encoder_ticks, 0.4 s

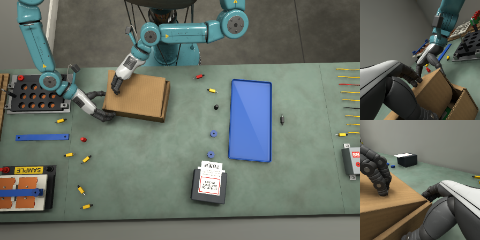R joints 79 21 -127 43 9 41 125, 565 -105 52, -33 57 -76, 86 51 0, 76, tips 15 1 124, 21 92 125, 4 92 125. L joints 51 19 -76 102 6 -59 66, 485 -52 109, 22 -25 -94, -88 36 -30, 70, tips 15 -4 125, 22 -89 126, 4 -89 125. Torso joints 355. Base. Camera 819 223 1007, -24 -4 -97, -16 99 0
2947,2283,608,2536,2152,2511,3470,76,15,1,124,21,92,125,4,92,125,2628,2266,1181,3211,2116,1381,2799,70,15,-4,125,22,-89,126,4,-89,125,355,0,0,2048

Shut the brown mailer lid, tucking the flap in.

2946,2282,608,2532,2152,2513,3470,76,15,2,124,20,91,126,4,92,125,2626,2262,1178,3201,2118,1386,2797,52,15,-13,125,21,-83,125,4,-86,125,355,0,0,2048
